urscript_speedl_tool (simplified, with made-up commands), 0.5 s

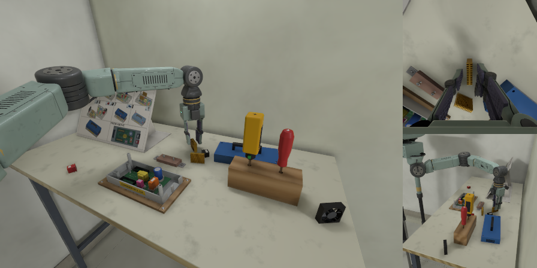R -40 333 652, 0 100 0, 94 0 33, 30. Base. Camera 1182, -1 43 90, 100 3 0

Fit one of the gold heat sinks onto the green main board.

speedl(in_tool([0.000, 0.001, 0.006, 0.00, 0.01, 0.00]), a=5)
rq_move(255)
set_base([0.000, 0.000, 0.000])
